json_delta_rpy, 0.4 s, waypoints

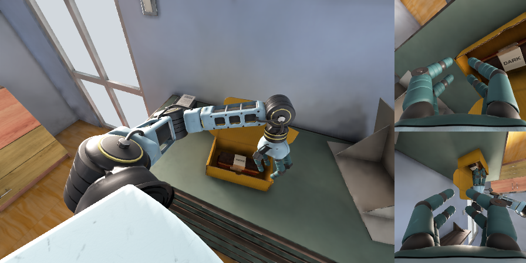R 587 -130 1139, -1 82 -57, -100 -1 1, 20, tips 19 -18 131, 19 18 131, -19 17 131, -19 -18 131. L 469 132 944, 0 -26 -97, 0 97 -26, 26, tips 19 21 131, 19 -21 131, -19 -21 131, -19 21 131. Base. Head 52 46. Camera 104 62 1416, 42 55 -72, 79 -61 0

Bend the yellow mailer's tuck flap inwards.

{"right": {"position": {"x": 0.0, "y": 0.3, "z": 0.1}, "thumb": {"thumb_x": 0.0, "thumb_y": -0.2, "thumb_z": 0.1}, "index": {"index_x": 0.0, "index_y": -0.1, "index_z": -0.2}, "middle": {"middle_x": 0.0, "middle_y": 0.4, "middle_z": 0.1}, "ring": {"ring_x": 0.0, "ring_y": -0.4, "ring_z": 0.1}}, "left": {"position": {"x": 0.3, "y": 0.2, "z": 0.0}, "thumb": {"thumb_x": 0.0, "thumb_y": 0.1, "thumb_z": 0.1}, "index": {"index_x": 0.0, "index_y": 0.4, "index_z": 0.1}, "middle": {"middle_x": 0.0, "middle_y": -0.1, "middle_z": 0.1}, "ring": {"ring_x": 0.0, "ring_y": 0.1, "ring_z": 0.1}}, "base": {"forward": 16.2, "left": -22.6, "turn_left": 13.8}, "head": {"pan": -0.1, "tilt": 0.0}}
